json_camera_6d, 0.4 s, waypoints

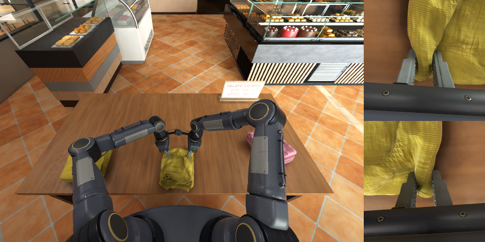R 41 186 865, -20 76 62, 0 -64 77, 20. L -79 185 866, 20 76 62, 0 63 -78, 21. Base. Head 0 49. Camera 1592, 0 -66 -75
{"right": {"position": [0.041, 0.186, 0.865], "rotation": [-0.980, -0.152, -0.130, -0.003, -0.638, 0.770], "gripper": 0.020}, "left": {"position": [-0.079, 0.185, 0.866], "rotation": [0.979, -0.158, -0.129, -0.001, 0.630, -0.776], "gripper": 0.021}, "base": [0.000, 0.000, 0.000], "head": [0.000, 0.850]}

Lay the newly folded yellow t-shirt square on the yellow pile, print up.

{"right": {"position": [0.042, 0.192, 0.862], "rotation": [-0.980, -0.157, -0.125, -0.004, -0.608, 0.794], "gripper": 0.009}, "left": {"position": [-0.079, 0.192, 0.863], "rotation": [0.980, -0.157, -0.120, 0.000, 0.607, -0.795], "gripper": 0.009}, "base": [0.000, 0.000, 0.000], "head": [0.002, 0.850]}
